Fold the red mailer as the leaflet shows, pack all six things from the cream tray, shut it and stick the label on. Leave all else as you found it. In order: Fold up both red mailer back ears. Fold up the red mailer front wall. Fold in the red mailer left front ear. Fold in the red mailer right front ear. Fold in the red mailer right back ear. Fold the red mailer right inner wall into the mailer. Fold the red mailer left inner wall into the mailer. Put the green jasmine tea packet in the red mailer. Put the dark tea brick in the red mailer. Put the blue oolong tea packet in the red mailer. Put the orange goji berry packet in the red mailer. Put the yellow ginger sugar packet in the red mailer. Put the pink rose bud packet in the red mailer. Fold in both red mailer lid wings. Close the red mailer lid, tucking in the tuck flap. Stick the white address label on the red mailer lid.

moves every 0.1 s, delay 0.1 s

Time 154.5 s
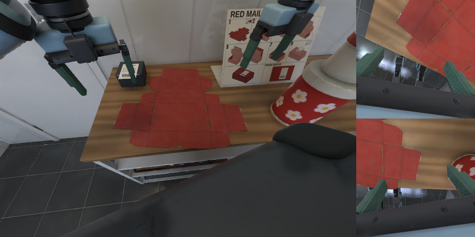C555 R562553339499600500593501537110e621498288 L458553312500600500593500537110e405532267 E478555

hold
E510501
E534503
E562506
E579508
E576507
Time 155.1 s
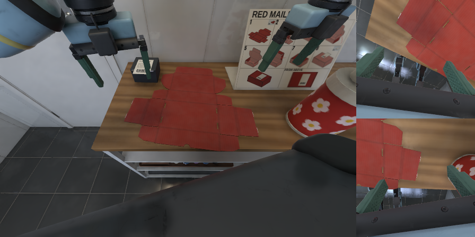C556 R578552328499600500598501522110e628498269 L471553318500600500598500522110e411532282 E487556

E552505
hold
hold
hold
hold
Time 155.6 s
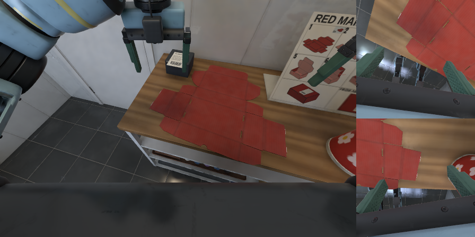C557 R597552309499600500600501499110e632497240 L490553323500600500600500499110e424531301 E500557

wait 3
R500496500e499496499 L500496500e500495499
R500489500e499488498 L500489500e500488498
R500482499e498481498 L500482499e500482497
R500477499501500500500e497477497 L500477499501500500500e501478497
R500475500e497476497 L500474500e502477497
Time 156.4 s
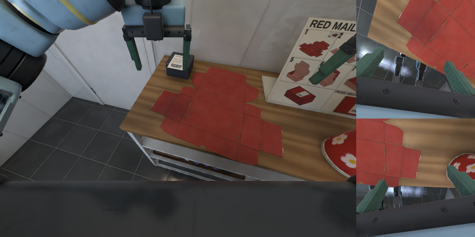C557 R597551310499600501600501499110e631496240 L490552324500600501600500499110e425530302 E500557

R500474500e497476498 L500474500e502476497
R500477500e497477499 L500477500e501478497
R500479500e497477499 L500479500e501479497
R500480500e498477499 L500479500e501479497
R500477500e498476498 L500477500e501478496
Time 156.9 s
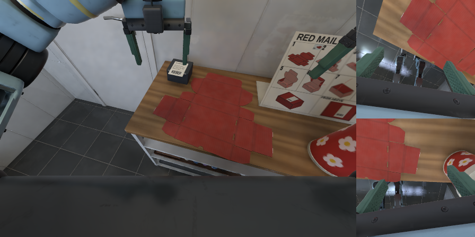C557 R597550314499600501600501499110e630495242 L490550327500600501600500499110e426530303 E500557

R500478500e498476498 L500478500e501479496
R500478500e497475498 L500479500e501479495
R500480500e497476498 L500480500e501479495
R500481500e497477498 L500481500e501480495
R501483500e498478499 L500484500e502483495
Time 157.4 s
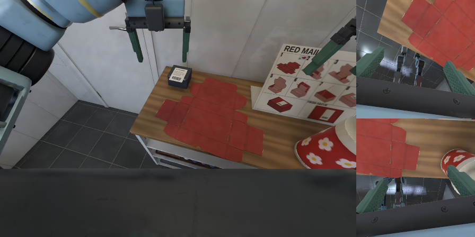C557 R597550318499600501600501499110e628496246 L490551332500600501600500499110e426532306 E500557

R501487500e498477500 L500487500e501484494
R500493501e498482501 L500493501e500488494
R500501501499500500500 L500501501499500500500
L500504501
hold
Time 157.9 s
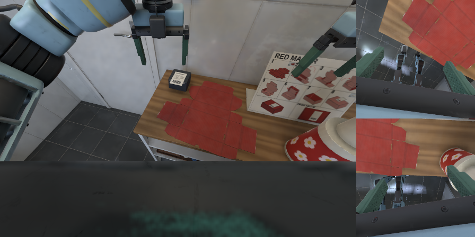C557 R597556323499600500600501499110e627496252 L490557337500600500600500499110e427534308 E500557

hold
hold
B500501498
B502505489
B506512474
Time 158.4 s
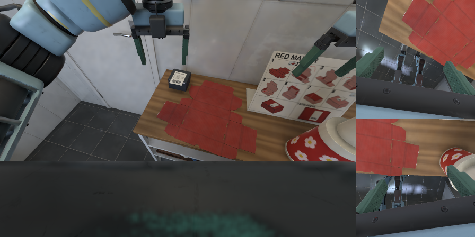C557 R597556323499600500600501499110e627496252 L490557337500600500600500499110e427534308 E500557

B509520459
B512526446
B514530437
B516531433
B515531434
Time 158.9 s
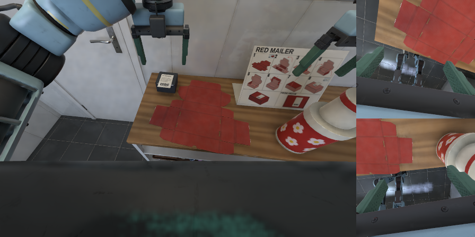C557 R597555323499600501600501499110e628496254 L491557337500600500600500499110e427534305 E500557

B514529438
B512525447
B509519460
B505512475
B502504489
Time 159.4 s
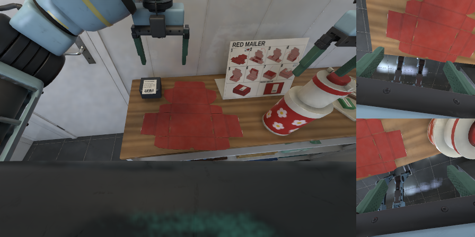C557 R597555323499600501600501499110e628496251 L491557337500600500600500499110e428534308 E500557

hold
hold
R500500500
hold
hold
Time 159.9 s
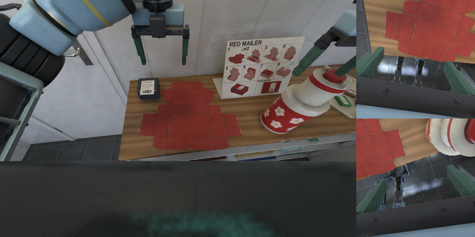C557 R597556323499600501600501499110e627496251 L490557337500600500600500499110e427534308 E500557

hold
hold
hold
hold
R502499499500501500500
R505499498
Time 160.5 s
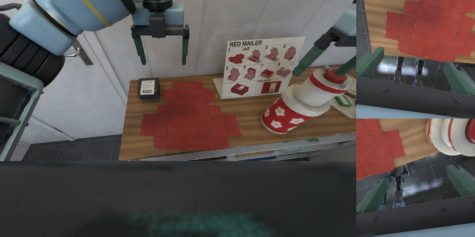C557 R597555323499600500600501499110e627496251 L490557337500600500600500499110e427534308 E500557

R507498497501502500500
R509497497501503500500
R510497495501503500500e502499491
R512497494501504500500e503498489
R514496493501504500500e504500487
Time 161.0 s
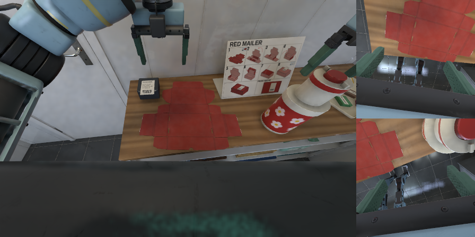C557 R602554321499600502600501494110e629497248 L490556337500600500600500499110e427534308 E500557

R515496493501505500500e506502486
R516498491501505501500e507504485
R517497490502506501500e507503483
R518499489501506501500e507505483
R519499488501506501500e507506483
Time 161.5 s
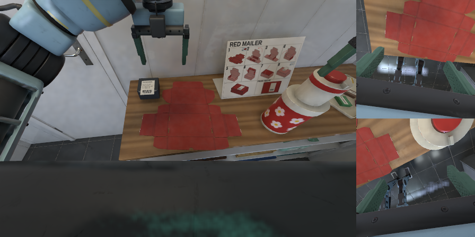C557 R610553317498600505599503484110e632498240 L490557337500600500600500499110e427534308 E500557

R519500488501506502500e508508481
R517501487502506502500e508509481
R517503487502507503500e508511481
R515504487501507503500
R514506487501506504500
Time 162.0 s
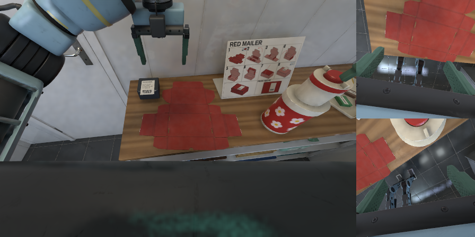C557 R621553309494599509595508471110e637504228 L490556337500600500600500499110e427534308 E500557

R513507487501505504500
R511509487501505504500
R508510489500505505500
R505511491500504505500e507518489
R503513492500503505500e508522491
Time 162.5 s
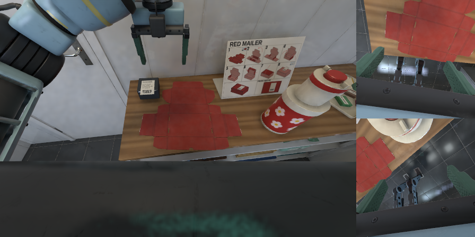C557 R626558303486598511591517463110e642514220 L490556337500600500600500499110e427534308 E500557

R500514493500502506500e508524493
R497514495500501506500e507524495
R495514498500500505500e506523498
R492513500500500505500e505522501
R489512501500499505500e505523503
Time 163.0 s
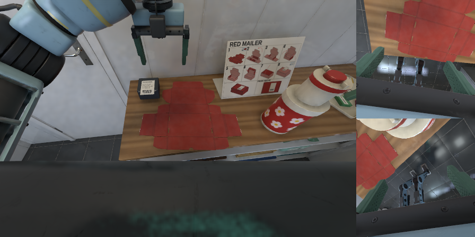C557 R625565300477597512588526461110e645524218 L490557337500600500600500499110e427534308 E500557

R487512503500498505500e504521507
R486511505500497504500e504521508
R484510506500496503500e503519511
R482507507500496503500e502515514
R481507507500495502500e502515516
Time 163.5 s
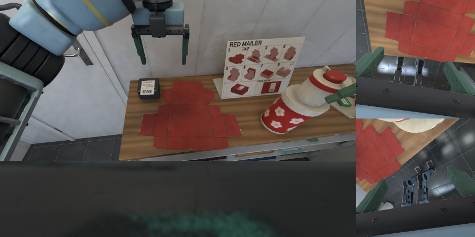C557 R617572303468594510588534466110e647537223 L490557337500600500600500499110e427534308 E500557

R481503508501494501500e502512516
R481503508500494500500e500509517
R481502508500494500500
R481500508500494499500
R482498508501494498500e499503518
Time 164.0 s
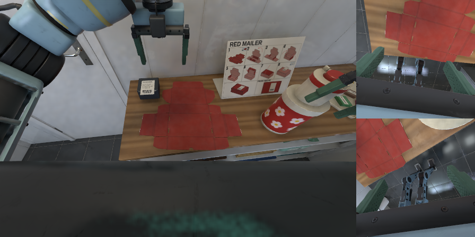C557 R608573307467594508591534475110e647541231 L490556337500600500600500499110e427534308 E500557

R483497507501494497500e498498518 Le500498500
R484496507501494496500e498496517
R484495507501494495500e497495520
R486493506501495495500e497492517
R489495504500495495500e497491514 Le500500501
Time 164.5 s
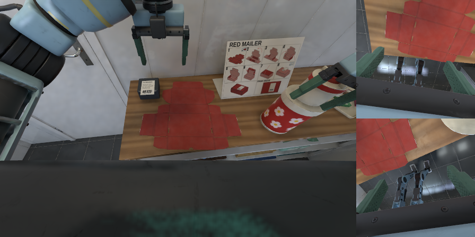C557 R599572311472596506595528486110e646542241 L490557337500600500600500499110e427534308 E500557

R490494504501495494500e497490514
R491493504501496494500e497491513
R493491504502497494500e497488511
R494494503501497494500e496488509 Le500499500
R495493502501497494500e495487508
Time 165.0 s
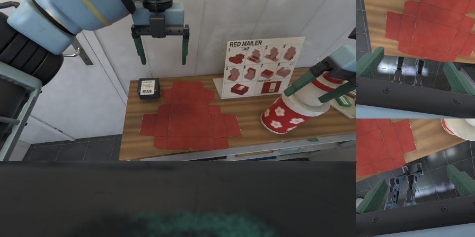C557 R594568313483598506598518494110e644536248 L491557337500600501600500499110e427534308 E500557

R497494502501498494500e496489507 Le501504501
R498493502501498494500e497489505
R498494501501498495500e497490504
R499493501501499496500e497490503
R500495501501499496500e497490502
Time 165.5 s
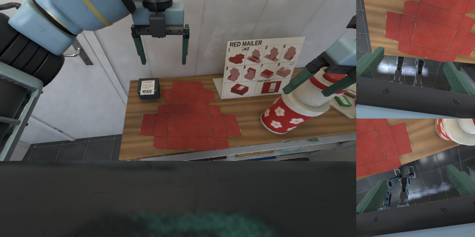C557 R592564314492599507600508498110e642530251 L491557337500600501600500499110e427534308 E500557

R500495501501499496500
R499495501501500496500
R500497500501500497500
R500498500e499494499
R501498500500499499500
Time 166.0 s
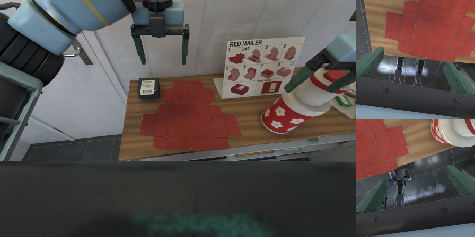C557 R592562314499600509600501499110e641526252 L490556337500600500600500499110e427534308 E500557

R500498500500500499500
R500500500500500499500
hold
hold
R494516509500500500486 L492523506501500500477e485501498
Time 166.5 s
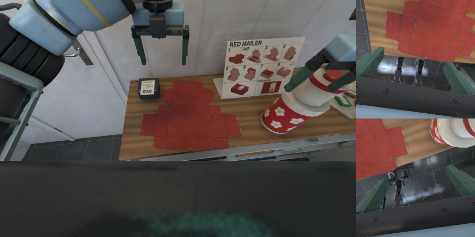C557 R592562314500600509600500499110e641525252 L490557337500600500600500499110e427534308 E500557

R488532519500500500473 L483547513502500500460e471499495
R485539524 L477558516502500500460e469502494
R485537524500500500480 L478555516502500499460e475511495
R486537523 L480555514502500499463e480523496
R486537523501500500486 L480556514502500500460e484528496
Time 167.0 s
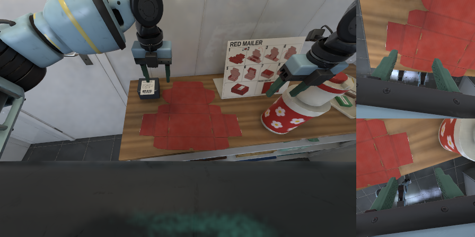C557 R586578324500600508600500499069e637525261 L482582343500600503600500499057e416536306 E500557

R486537523 L479556514502500500468e486528496
R486538523500500500486 L479557514502500500465e487528495
R486538523 L480554514502500500500e490526495
R485537523501500501486 L482550513502500500500
R486538523 L483549512502500500500
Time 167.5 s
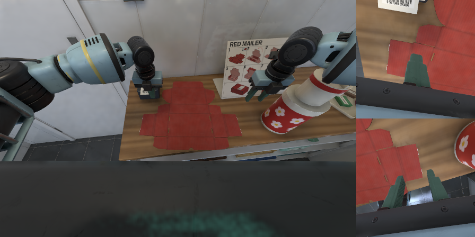C557 R577601338500600508600500499028e627530278 L470614352500600507600500499000e408554303 E500557

R486537523501500500486 L485543510502500500500
R486537523e477512525 L491526506502500500500
R486537523500500500486 L497509502
R486536523
R487536521
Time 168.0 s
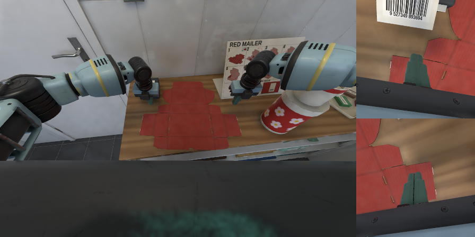C557 R571619350500600508600500499000e618536289 L466626355500600509600500499000e407560302 E500557

R491522514 L501499500
hold
hold
hold
hold
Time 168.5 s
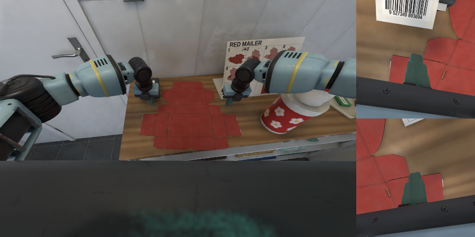C557 R568627354500600508600500499000e611543294 L466626355500600509600500499000e407560302 E500557

hold
R501512505506499500500 L502516504507500500500
R502524509511499500500 L503530507512500500500
R502530506509500500500e501512500 L502532505509500500500
R500525503505500501500e497509502 L501523503e503509500
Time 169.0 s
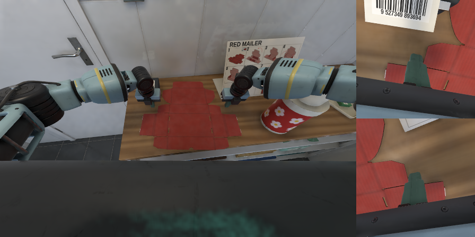C557 R568634357500598518600500499000e612545293 L467634357500598519600500499000e407563301 E500557

R499519501 L500519500
R500512501501500500500 L500513500
R500511500 L500509499
R500509500
R500510500
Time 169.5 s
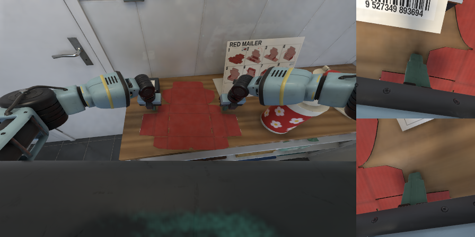C557 R568641358500598521600500499000e611549295 L467641357501598521600500499000e408567301 E500557

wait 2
R499506500 L504503500
R498503499 L507501500
R495502499 L512500499
R492501499 L514500499
R488501499 L509500500
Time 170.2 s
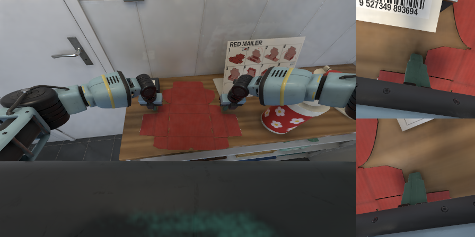C557 R568640357501598521600499499000e611549294 L469640357500598521600500499000e410567301 E500557

R488501499
R491501500
hold
hold
hold
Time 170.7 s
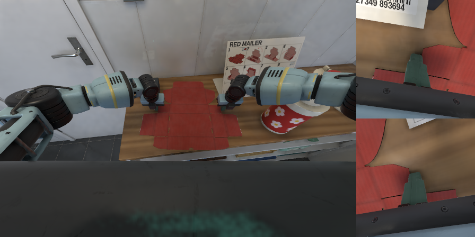C557 R565640357502598521600499499000e609549295 L471640357500598521600500500000e411567301 E500557

R495494500 L504494500
R495488500 L506487500
R493482500 L509482500
R489481499 L511480500
R484478499e496486503 L517477499
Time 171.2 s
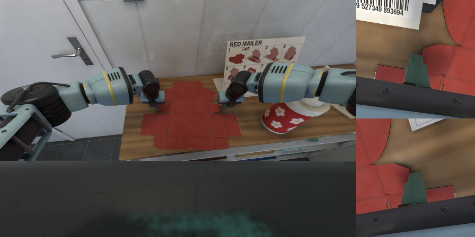C557 R564635357501598521600499499000e610547295 L472635357499598521600501500000e411565302 E500557

R478476500 L523476499
R471480500 L529481499e518489508
R468488500 L532488500
R466498500 L534498500
R467506501 L532504501
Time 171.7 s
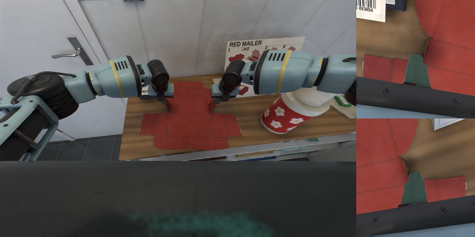C557 R552625357500598521600500499000e605541298 L485625357500598520600500499000e418560305 E500557

R470513500 L530513500
R475519500e478510510 L525520500
R482526500e481513508 L518527499
R489529500e486516505 L511528500
R496519500 L504518500
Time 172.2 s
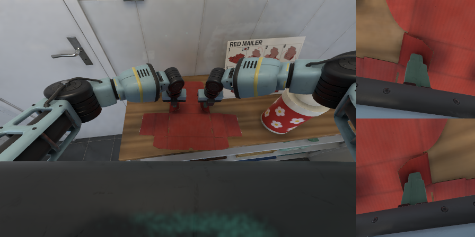C557 R539635357500598520600500499000e594545303 L498635356500598520600500499000e432565306 E500557

L501506500
R500500500
hold
hold
hold
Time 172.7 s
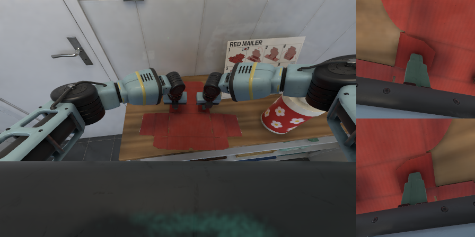C557 R538638357500598521600500499000e592548304 L498638356501598521600500499000e434567306 E500557

hold
R506483499 L495483499
R511466498 L490467498e483480503
R511458496 L488460495
R507465493499497499517 L489466489500503501500
R503476492498486498500 L490476478498513502500
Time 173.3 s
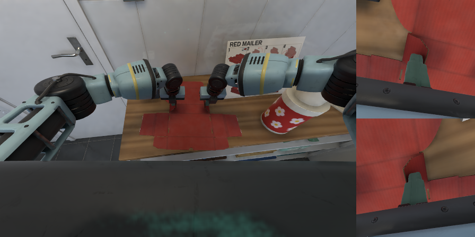C557 R541627356500598521600500499000e597542302 L495627355501598521600500499000e428561307 E500557

R498487491497475497526e505490497 L492486468497523502500
R496493490496471497500e503493498 L495494461496529503500
R494495489496470497518e501495499 L498498458496530503500
R494498490496470497500 L503501457496530503500
R494501491497470497515 L507503457497529504500e497497500
